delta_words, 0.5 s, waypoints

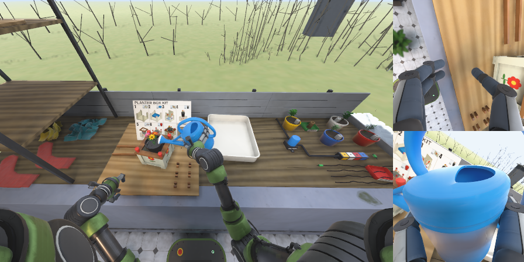R -6 537 486, -1 23 97, 84 -53 14, 126, tips 0 -75 145, 12 72 147, -12 71 147. L -389 673 257, -18 91 37, 30 -31 90, 50, tips 0 34 146, 12 -33 147, -12 -33 146. Base. Head 0 46. Camera 798, 0 72 70, 100 0 0

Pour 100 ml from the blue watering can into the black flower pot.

R left 1 up 6 near 2 tipright 1 close 12t500530507i500484505m500468505 L right 0 tipaway 0 open 1t500501500i500500500m500500500 B500500500
